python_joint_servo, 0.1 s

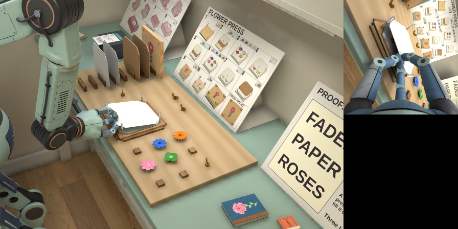R joints 42 52 137 111 77 -133, 378 -83 858, 79 48 -38, 61 -65 46, 0, tips 0 -6 147, 8 5 147, -7 4 146. Torso joints 283. Base. Camera 161 -1090 1632, 31 75 -59, 93 -36 3
arm.servo_j([0.735, 0.911, 2.391, 1.929, 1.346, -2.316])
arm.gripper.move(0.000)
arm.move_thumb(0.000, -0.006, 0.147)
arm.move_index(0.008, 0.005, 0.147)
arm.move_middle(-0.007, 0.004, 0.146)
torso.move(0.283)
base.move(0.000, 0.000, 0.000)

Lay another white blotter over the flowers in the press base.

arm.servo_j([0.729, 0.892, 2.398, 1.936, 1.317, -2.303])
arm.move_thumb(0.000, -0.004, 0.146)
arm.move_index(0.005, 0.003, 0.146)
arm.move_middle(-0.004, 0.003, 0.145)
